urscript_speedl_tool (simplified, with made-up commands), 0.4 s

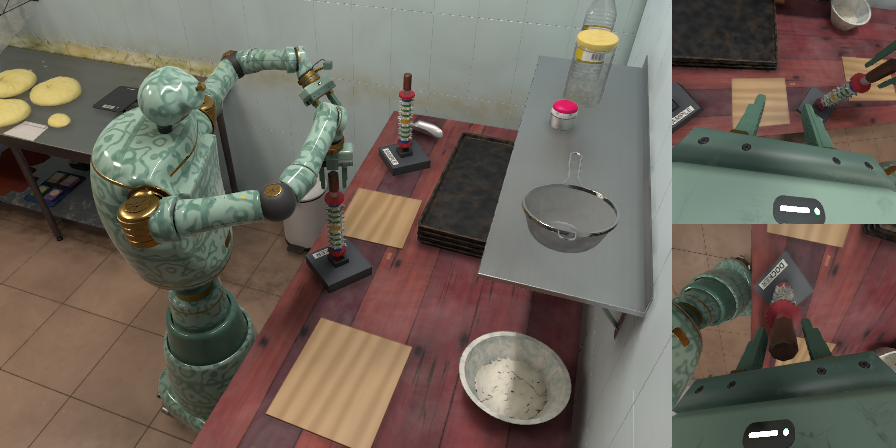R -47 975 1280, 0 100 0, 100 0 2, 48. L -39 912 1542, 56 71 -42, -59 -1 -80, 50. Base. Camera 2120, -3 66 75, 100 4 0

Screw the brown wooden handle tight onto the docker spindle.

right: speedl(in_tool([-0.001, -0.001, -0.001, 0.01, 0.00, 0.00]), a=5)
right: rq_move(189)
left: speedl(in_tool([0.000, 0.000, 0.000, 0.00, 0.00, 0.00]), a=5)
left: rq_move(138)
set_base([0.000, 0.000, 0.000])
